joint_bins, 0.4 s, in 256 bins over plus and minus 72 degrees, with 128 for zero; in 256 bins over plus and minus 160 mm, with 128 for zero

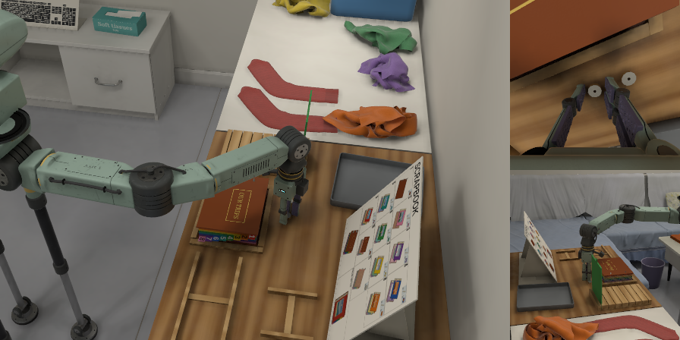R joints 2 93 -95 58 -85 87 -115, 818 300 19, 0 0 -100, 17 99 0, 33. Torso joints 606. Base. Camera 1116 -771 1191, -25 69 -68, 93 36 1

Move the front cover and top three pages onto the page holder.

124 143 100 128 156 113 124 70 129 128 128 128
